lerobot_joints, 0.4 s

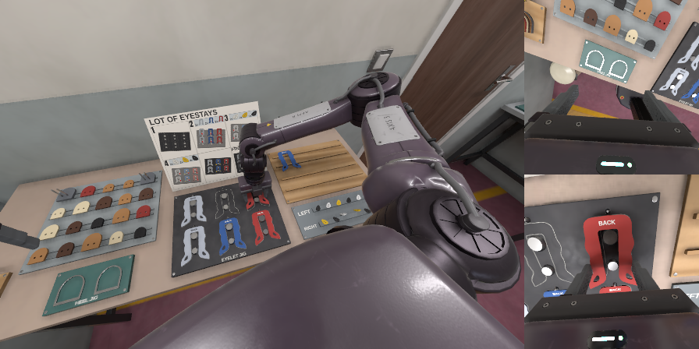R joints 92 46 -115 107 -67 -6 -13, 428 -199 33, 0 0 -100, -28 -96 0, 67. L joints -22 131 22 108 -71 33 129, 445 361 274, 0 0 -100, 0 -100 0, 110. Torso joints 799. Base. Head -31 53. Camera 119 -38 634, 51 -32 -80, -52 -85 0
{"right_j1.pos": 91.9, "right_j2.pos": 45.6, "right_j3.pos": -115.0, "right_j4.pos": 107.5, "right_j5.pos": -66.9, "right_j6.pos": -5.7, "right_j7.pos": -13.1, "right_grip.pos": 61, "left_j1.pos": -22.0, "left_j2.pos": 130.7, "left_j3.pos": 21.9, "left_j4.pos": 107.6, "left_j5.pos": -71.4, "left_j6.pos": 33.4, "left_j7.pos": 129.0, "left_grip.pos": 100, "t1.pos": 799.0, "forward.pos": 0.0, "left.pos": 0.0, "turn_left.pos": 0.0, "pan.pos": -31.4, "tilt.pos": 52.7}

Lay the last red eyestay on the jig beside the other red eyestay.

{"right_j1.pos": 91.9, "right_j2.pos": 46.0, "right_j3.pos": -115.0, "right_j4.pos": 107.5, "right_j5.pos": -66.9, "right_j6.pos": -5.7, "right_j7.pos": -13.4, "right_grip.pos": 50, "left_j1.pos": -22.0, "left_j2.pos": 130.7, "left_j3.pos": 21.9, "left_j4.pos": 107.6, "left_j5.pos": -71.4, "left_j6.pos": 33.4, "left_j7.pos": 129.0, "left_grip.pos": 100, "t1.pos": 799.0, "forward.pos": 0.0, "left.pos": -0.2, "turn_left.pos": 0.0, "pan.pos": -31.4, "tilt.pos": 52.7}
